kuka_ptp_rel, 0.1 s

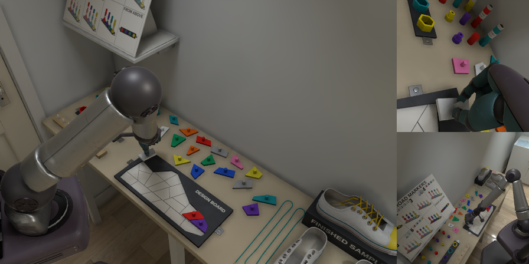R joints 13 50 41 120 -18 -3 -41, 399 246 70, -1 0 -100, 34 94 0, 0, tips 15 36 125, 16 59 126, 7 44 65, -10 42 58, -22 41 52. Torso joints 727. Camera 208 -582 955, 31 65 -69, 90 -43 1

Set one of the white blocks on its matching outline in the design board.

PTP_REL {A1 -6.12, A2 -2.58, A3 -4.33, A4 3.22, A5 8.78, A6 -5.64, A7 2.77}
